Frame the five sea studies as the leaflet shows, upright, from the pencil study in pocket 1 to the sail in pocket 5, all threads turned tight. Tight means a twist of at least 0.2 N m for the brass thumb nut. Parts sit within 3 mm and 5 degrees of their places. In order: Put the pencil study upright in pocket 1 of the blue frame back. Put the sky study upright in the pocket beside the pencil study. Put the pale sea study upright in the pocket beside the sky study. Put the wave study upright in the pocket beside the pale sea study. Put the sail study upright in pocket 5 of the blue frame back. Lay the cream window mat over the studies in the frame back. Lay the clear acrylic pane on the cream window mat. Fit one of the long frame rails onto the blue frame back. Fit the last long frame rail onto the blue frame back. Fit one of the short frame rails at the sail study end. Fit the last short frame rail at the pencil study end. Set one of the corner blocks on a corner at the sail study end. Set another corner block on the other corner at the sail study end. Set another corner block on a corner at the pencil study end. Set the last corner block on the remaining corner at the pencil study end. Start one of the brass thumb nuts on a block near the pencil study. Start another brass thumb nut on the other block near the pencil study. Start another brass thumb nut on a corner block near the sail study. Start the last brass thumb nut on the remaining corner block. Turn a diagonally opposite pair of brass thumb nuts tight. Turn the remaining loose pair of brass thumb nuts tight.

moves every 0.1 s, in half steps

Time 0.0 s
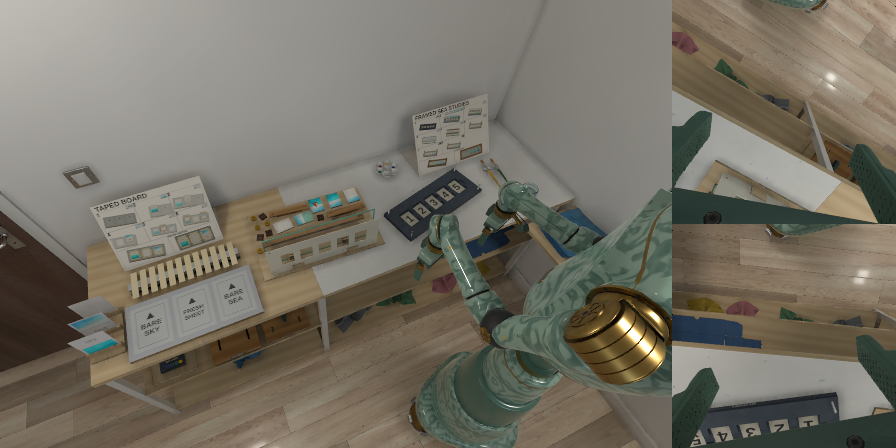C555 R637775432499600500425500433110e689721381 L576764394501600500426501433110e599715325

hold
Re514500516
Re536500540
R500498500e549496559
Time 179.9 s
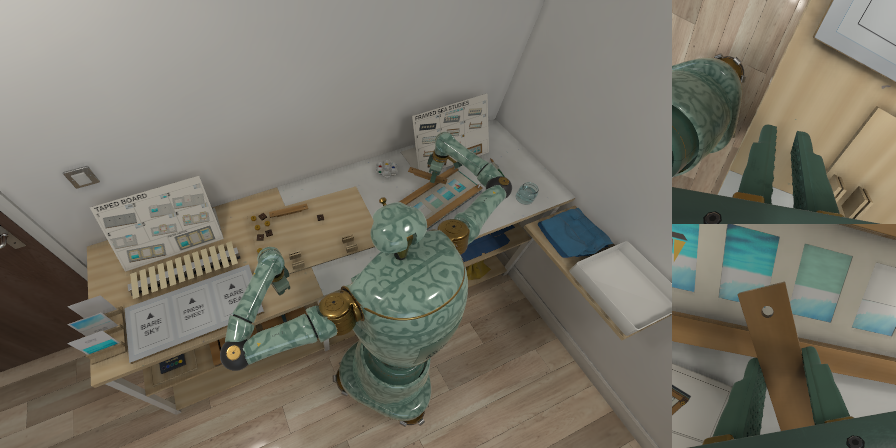C555 R614818538498600497454497411030e655769481 L448810395501600500440500580014e429770326

R610506529501530497500
R611510526501530497500
R609512527501530497500
R609516527502530499500
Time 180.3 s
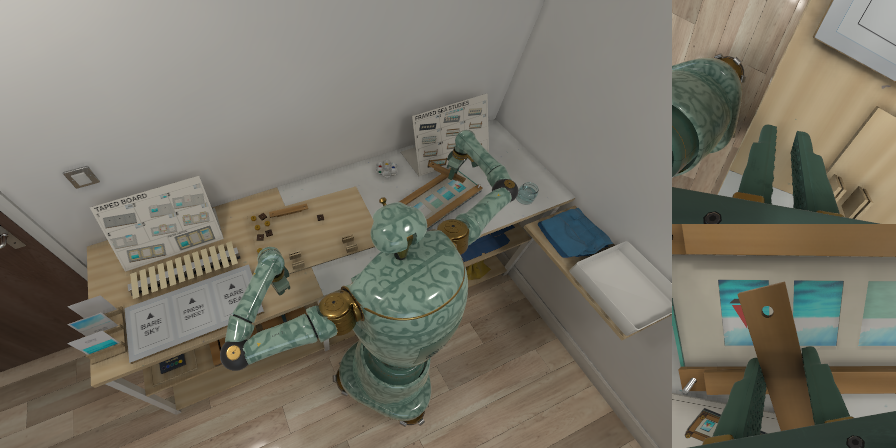C555 R634820543499600498438497422030e659768476 L448810395501600500440500580014e429770326

R608518523502528499500
R607518521503526497500
R600520518502524495500
R575526514503518497500
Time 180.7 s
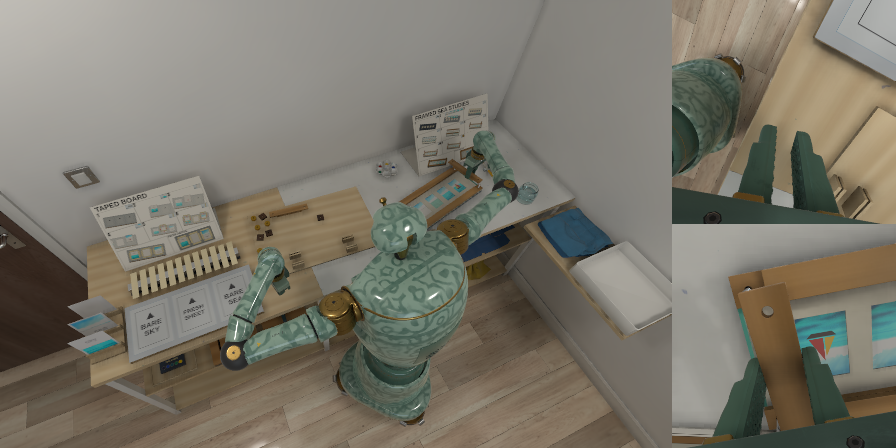C555 R658825548499600499423499437030e660768476 L448810395501600500440500580014e429770326

R545528507503510497500
R520518503
hold
hold
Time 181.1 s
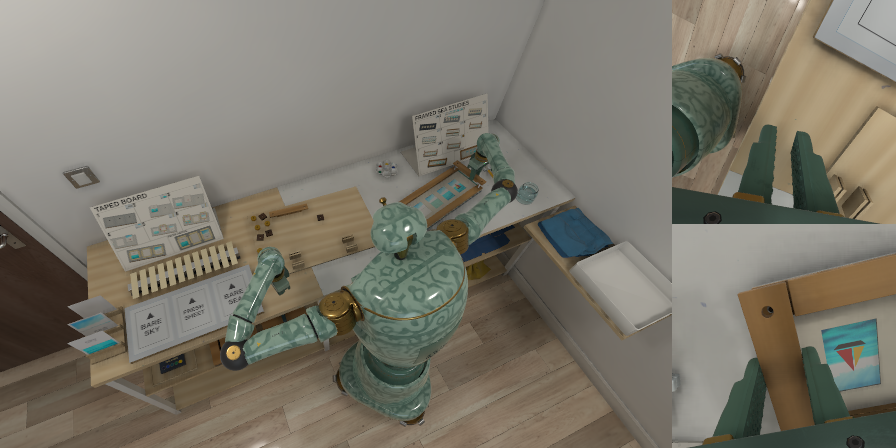C555 R662828549501600500421500439030e659769476 L448810395500600500440500580014e429770326

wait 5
R498500501
hold
hold
hold
R500506500
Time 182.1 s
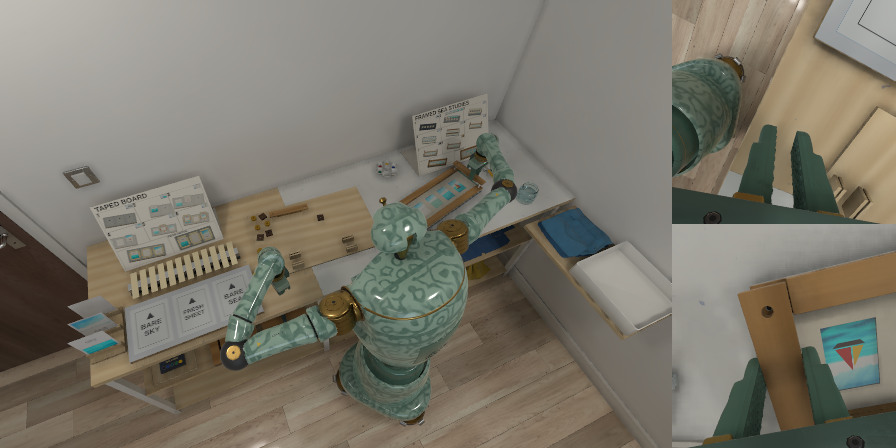C555 R662828549501600500421500439030e659769477 L448810395500600500440500580014e429770326

R500514500498502501500
R500514500
R500510500
R502506499
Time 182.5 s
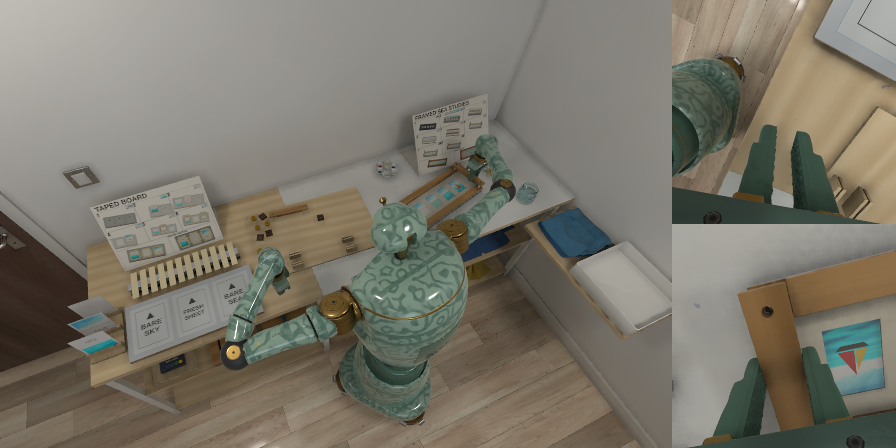C555 R662831549500600499421499439030e658770477 L448810395500600500440500580014e429770326

hold
hold
hold
R499498503503498501500
R499500503
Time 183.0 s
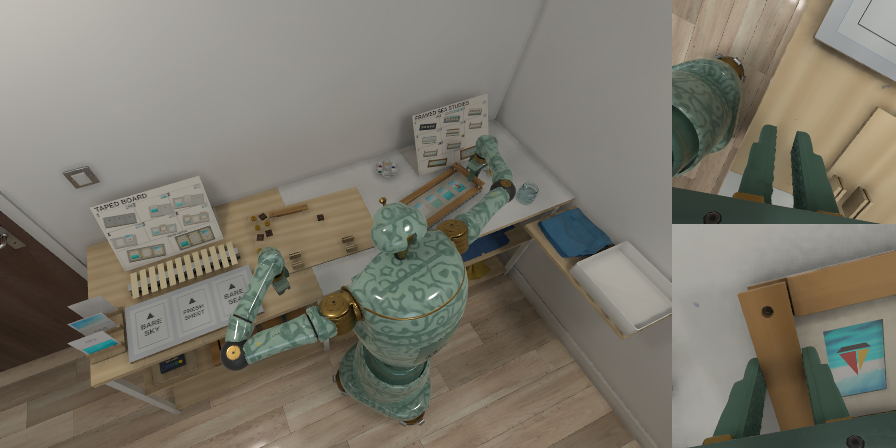C555 R662831550500600500421500439030e658770477 L448810395500600500440500580014e429770326

R499504503
R500508500
R500510500
R500508500
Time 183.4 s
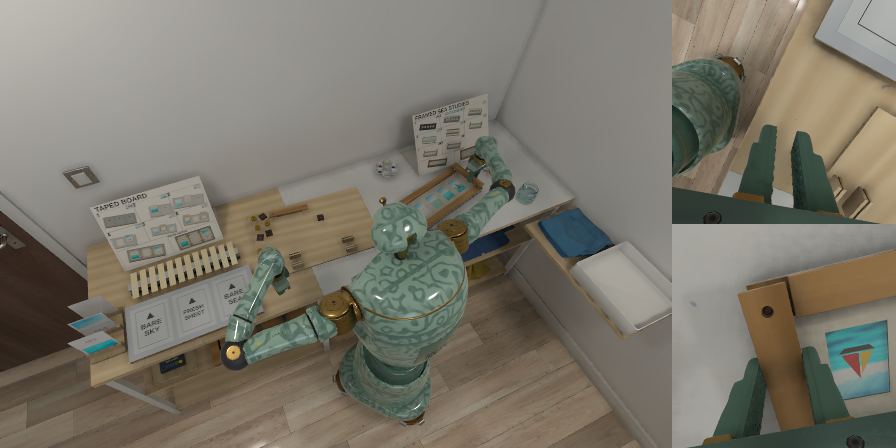C555 R662833550500600500421500439030e658770478 L448810395500600500440500580014e429770326

R500504500
hold
R499500498
hold
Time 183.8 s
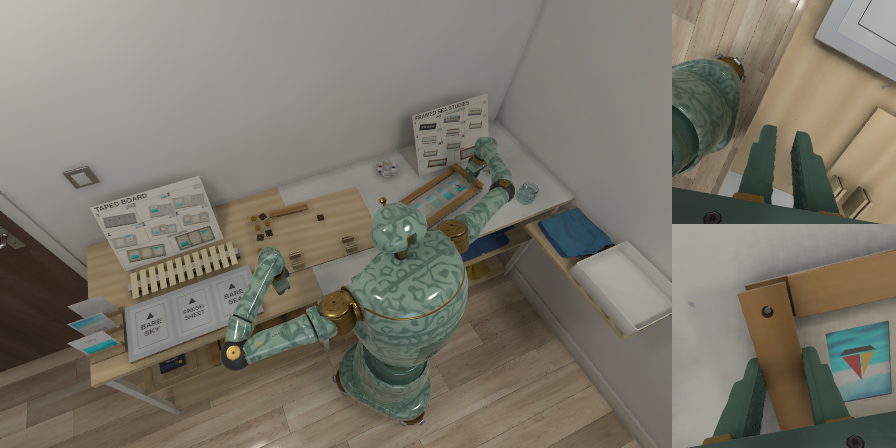C555 R661834550500600500421500439030e658770478 L448810395500600500440500580014e429770326

hold
R503508497
R505516496500502500500
R503518497
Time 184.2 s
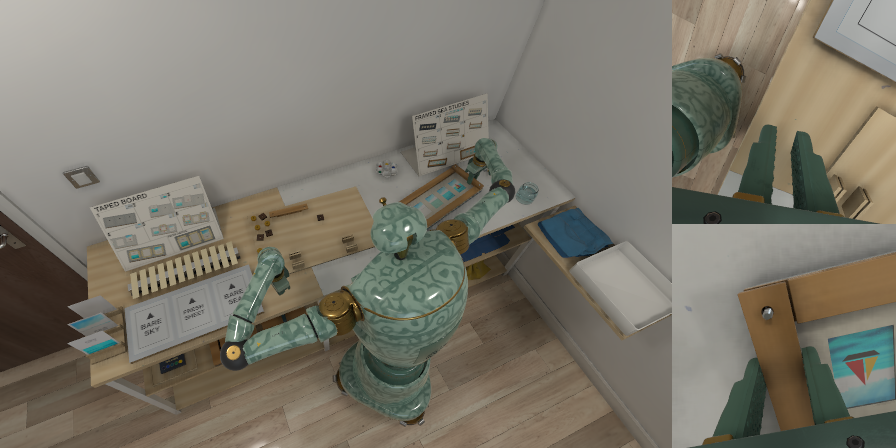C555 R662836549500600500421500439030e658770478 L448810395500600500440500580014e429770326

R503516497
R502510499
hold
hold
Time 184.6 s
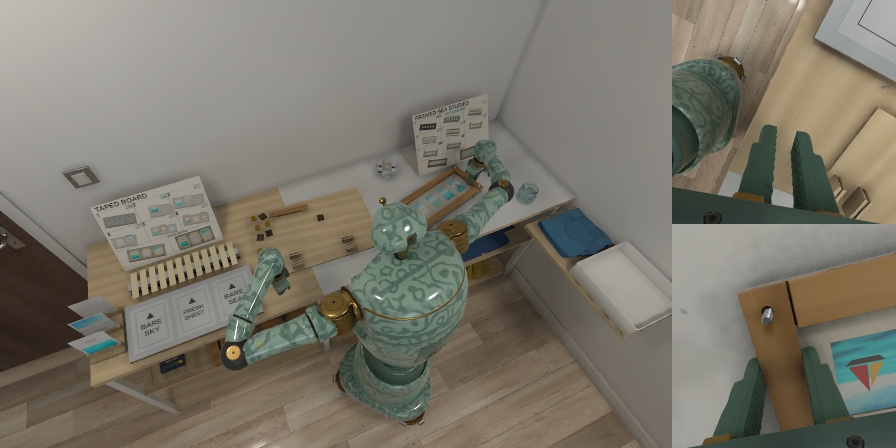C555 R662838549500600500421500439030e658771478 L448810395501600500440500580014e429770326

R501500497499500498510
R501500497500500500509
hold
R502500499500500500500
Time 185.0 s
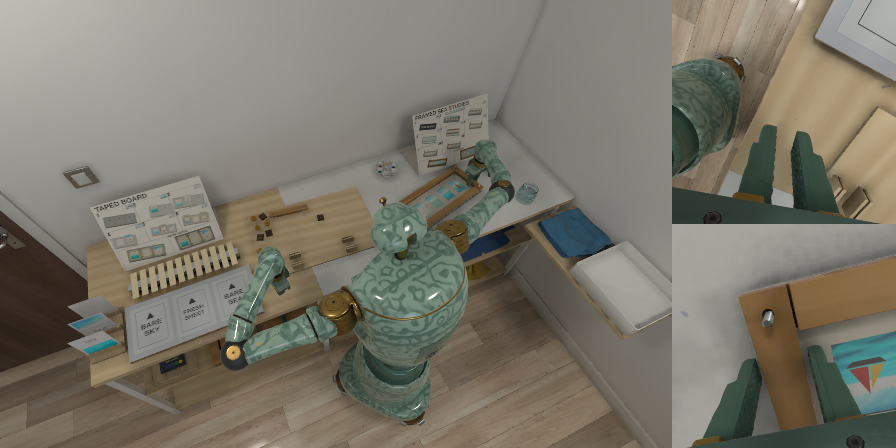C555 R662838549500600500420500439039e658771478 L448810395500600500440500580014e429770326

hold
hold
R496472499500498500503
R487444498500494500500
R459420493500486500500
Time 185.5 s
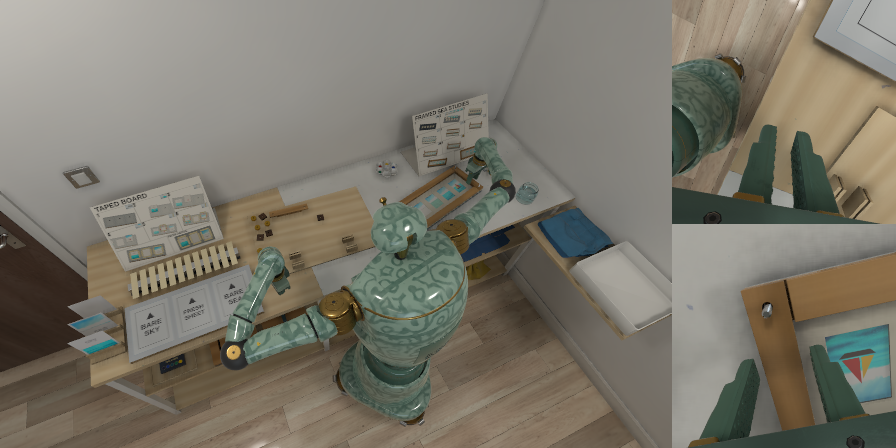C555 R661832549500600500422500438042e659770477 L449810395500600500440500580014e429770326

R430410489500478500500
R412408486500474500500
R408406486498472501500
R408408486498472501500
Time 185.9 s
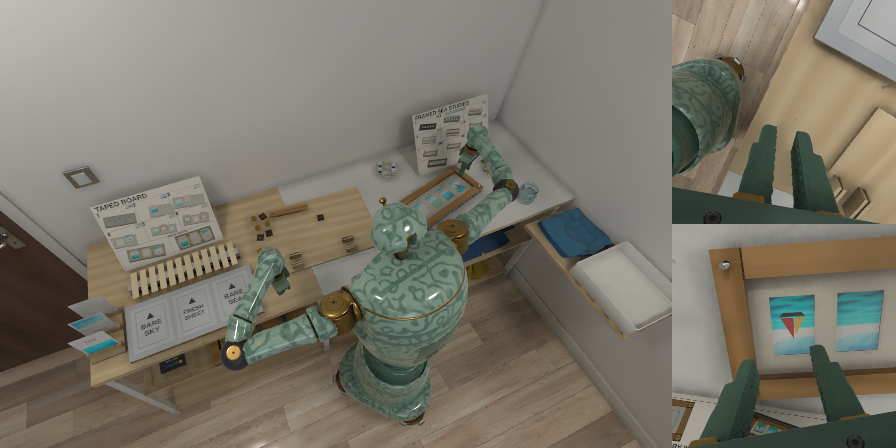C555 R645813547500600500434500425042e660767476 L448810395500600500440500580014e429770326

R404410485498472501500
R397420484498472501500
R388434484498470501500e464490536
R377460482498470501500e460488536
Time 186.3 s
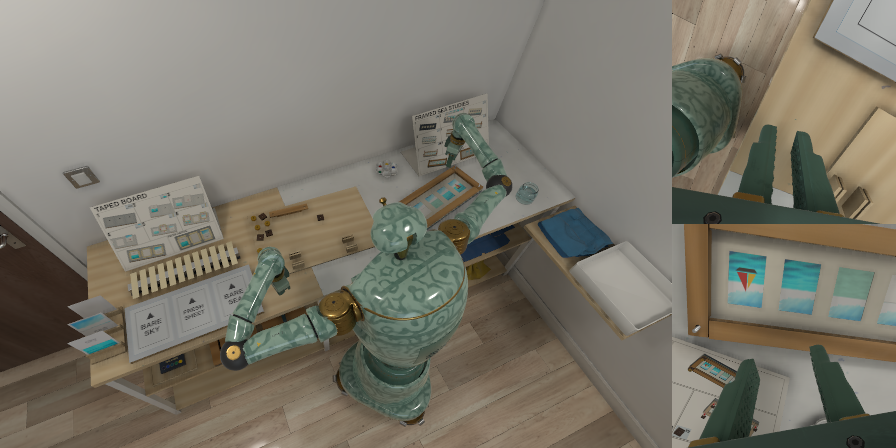C555 R624797543501600500450500413042e654766482 L448810395500600500440500580014e429770326

R370480480498470501500
R369496478498472501500
R369502478499472503500
R374522479499472503500
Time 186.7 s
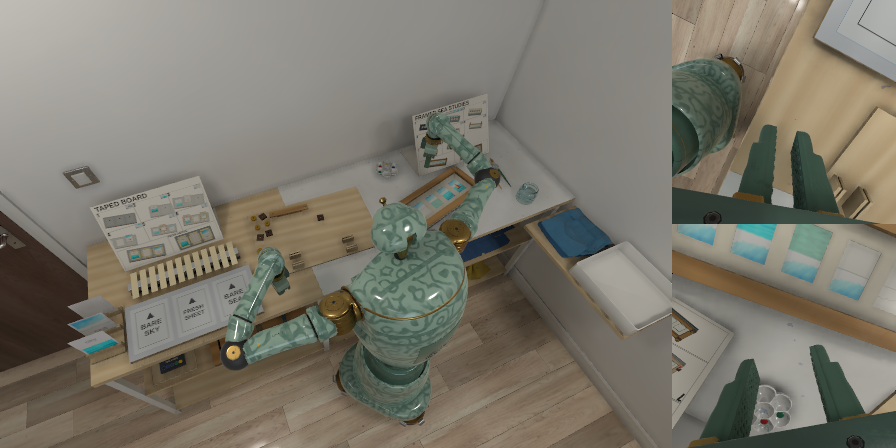C555 R597794539501600500470500405042e643765490 L448810395500600500440500580014e429770326

R381542481500472500500
R383556482500472500500
R383560482501472502500
R383562482499472503500
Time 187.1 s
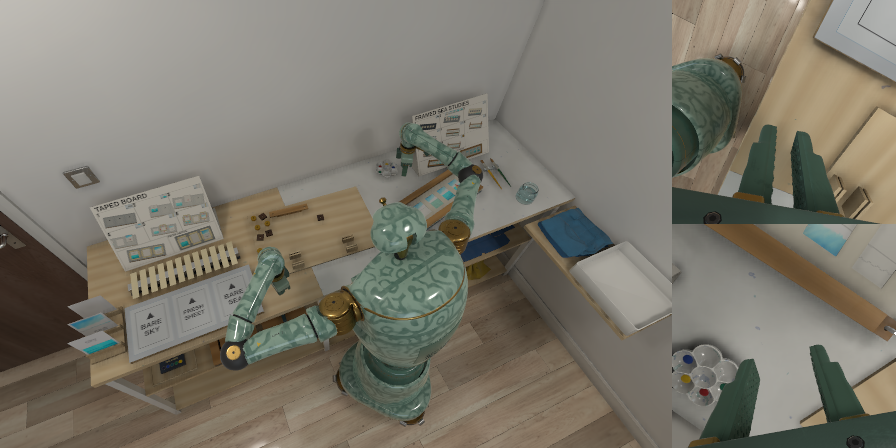C555 R572805536501600500489500401042e630769497 L448810395500600500440500580014e429770326

R383562482501472502500
R383562482501472502500
R385562481501472502500
R388560482501472502500
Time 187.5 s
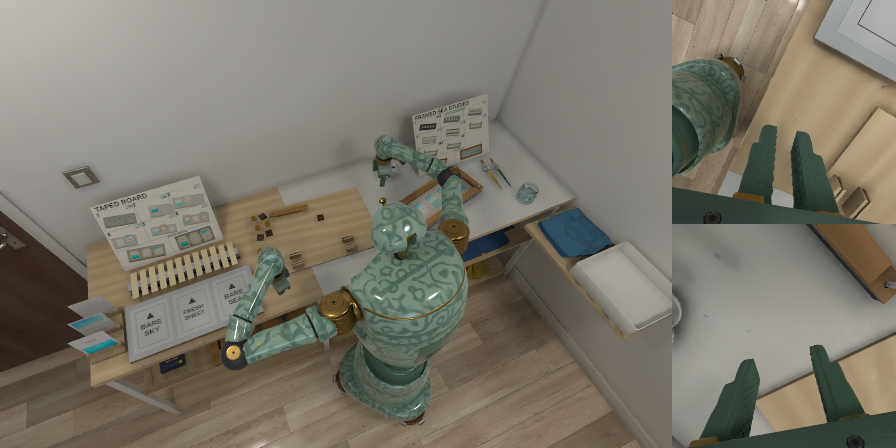C555 R547818532501600499510499400042e611777501 L448810395500600500440500580014e429770326

R394558482501474502500e406546497
R414548486501480502500
R441532489501486502500
R469516496503492501500
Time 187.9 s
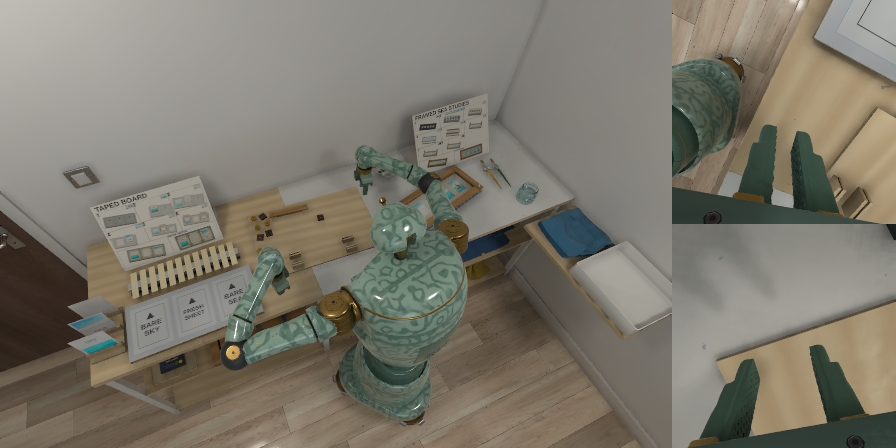C555 R529827529501600499525499403042e595784500 L448810395500600500440500580014e429770326

R491506499
hold
hold
hold
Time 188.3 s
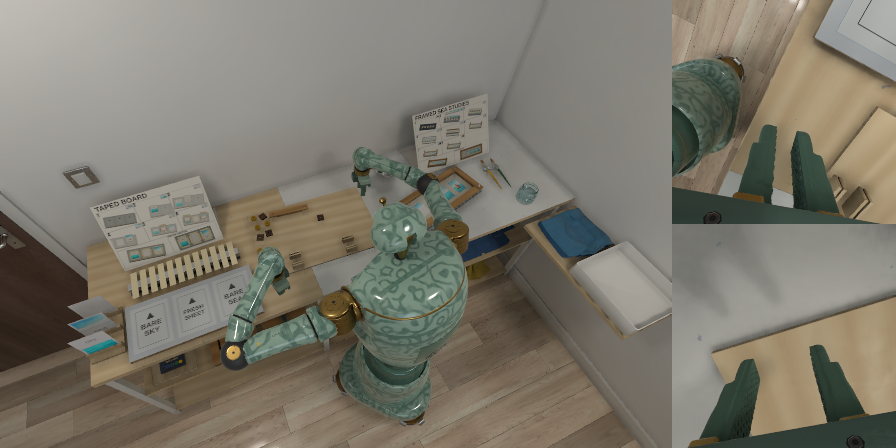C555 R528828529500600500526500403042e594785500 L448810395501600500440500580014e429770326

hold
hold
R503500501
hold
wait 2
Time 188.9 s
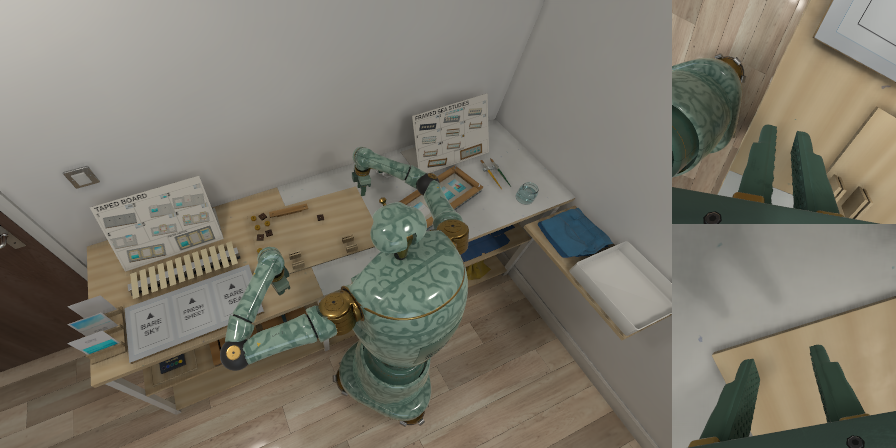C555 R528828529500600500526500403042e594785500 L448810395501600500440500580014e429770326

B502504500
B506514500
R497498499 B510525500
B511529500
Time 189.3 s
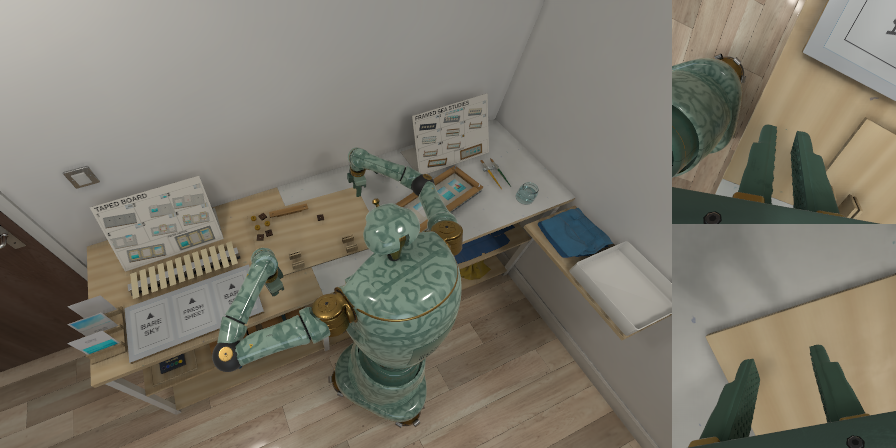C555 R521828527500600500526500403042e588785499 L441810394500600500440500580014e423770325

B509523500
hold
hold
B500501500
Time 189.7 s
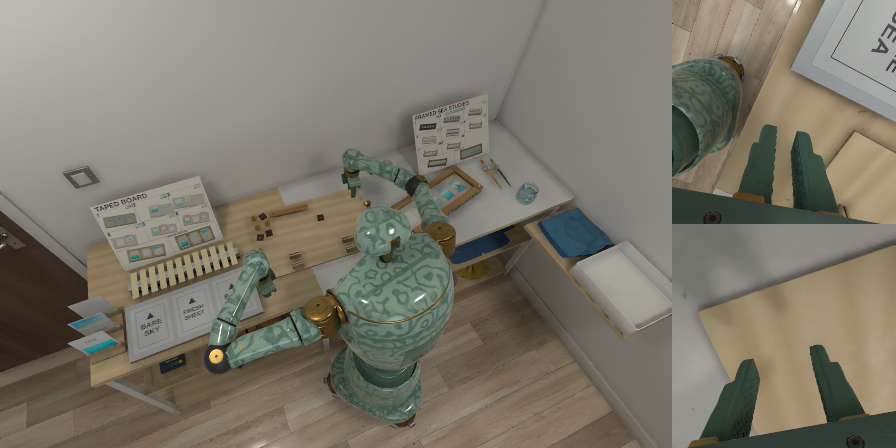C555 R517828527500600500526500403042e582785498 L437810393500600500440500580014e417770324

B501503500
B501504500
B502504500
B502504500
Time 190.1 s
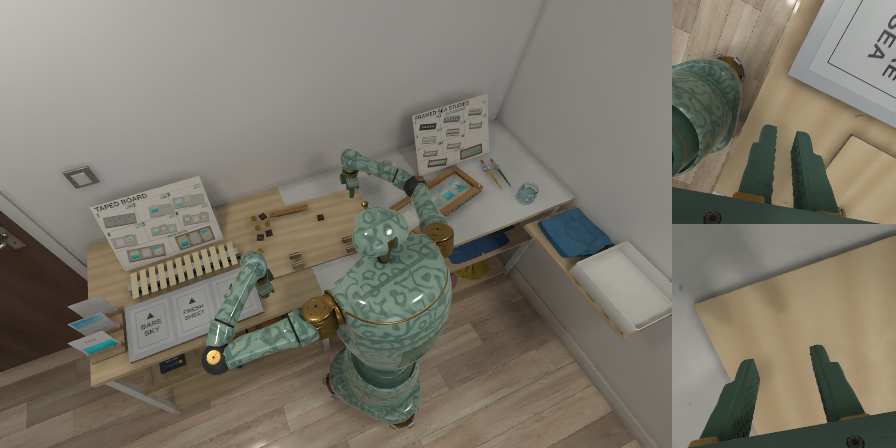C555 R515828526500600500526500403042e581785497 L435810392500600500440500580014e416770323

B502505500
B502506500
B503507500
B503508500
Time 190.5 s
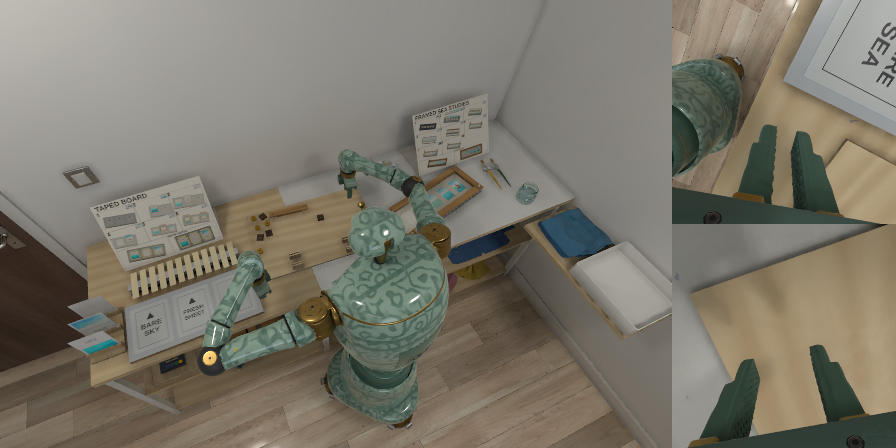C555 R512828525500600500526500403042e578785497 L432810391500600500440500580014e413770323

B503509500
B504509500
B504509500
B504510500
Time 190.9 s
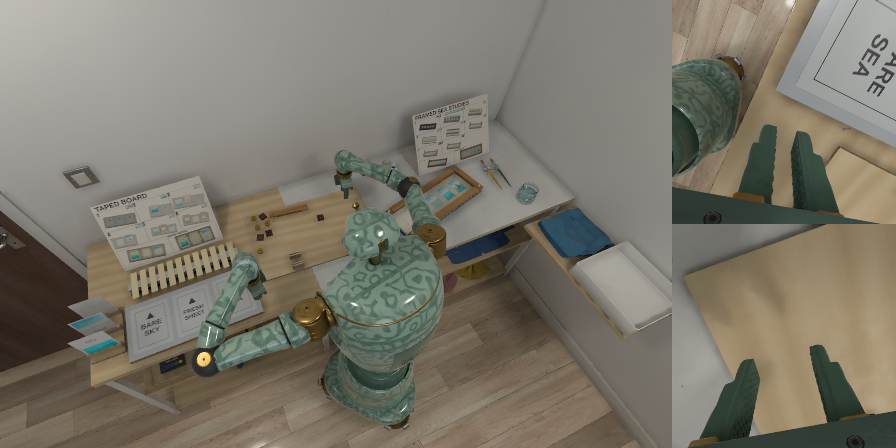C555 R508828524500600500526500403042e574785496 L428810391500600500440500580014e409770322

B504510500
B504510500
B504511500
B504511500
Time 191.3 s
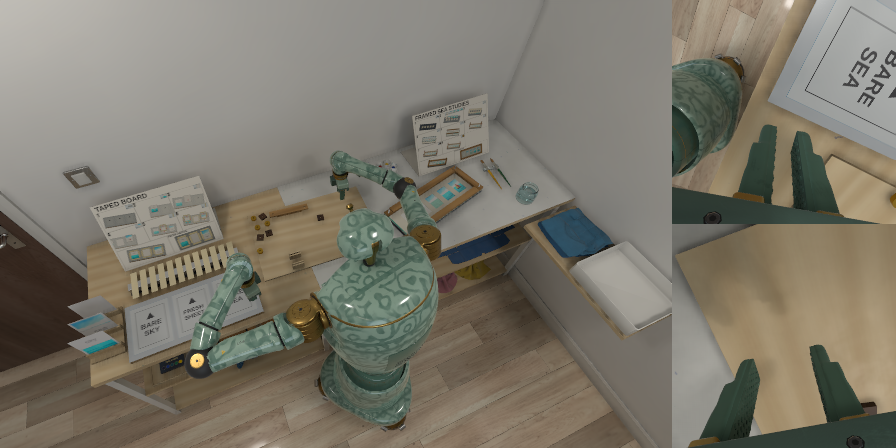C555 R504828523500600500526500403042e570785495 L424810390500600500440500580014e404770321

B504510500
B504510500
B504510500
B504510500
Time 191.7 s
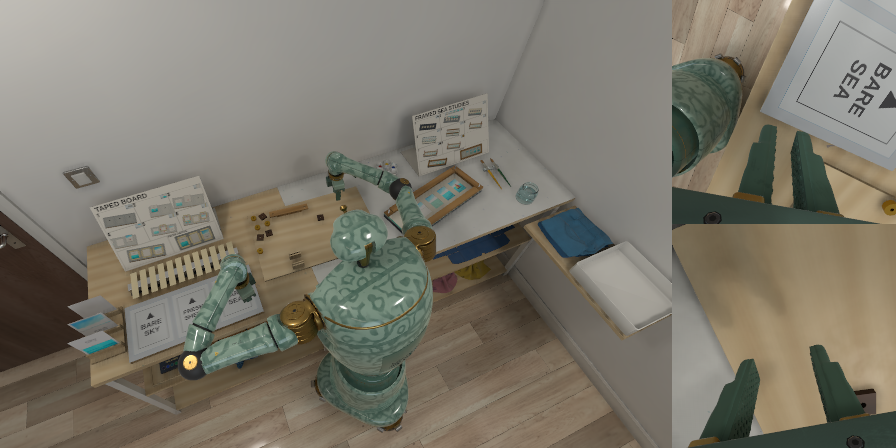C555 R499828522500600500526500403042e565785493 L419810388500600500440500580014e400770320

B504509500
B504509500
B504509500
B503508500
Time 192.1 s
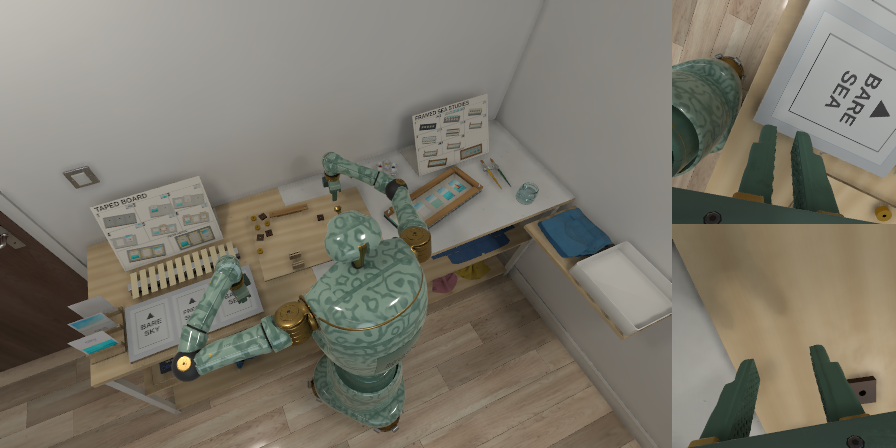C555 R495828521500600500526500403042e561785493 L415810388501600500440500580014e396770319

B503507500
B502507500
B502506500
B502505500
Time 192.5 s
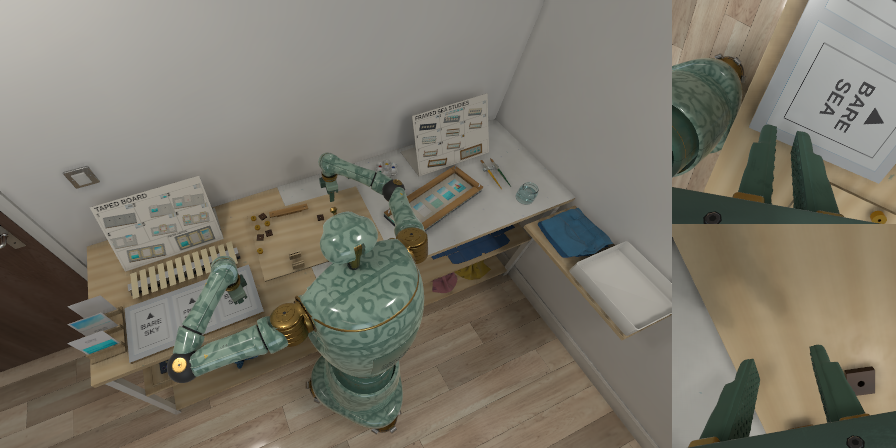C555 R492828521500600500526500403042e558785492 L412810387501600500440500580014e393770318

B502505500
B502504500
B501503500
hold
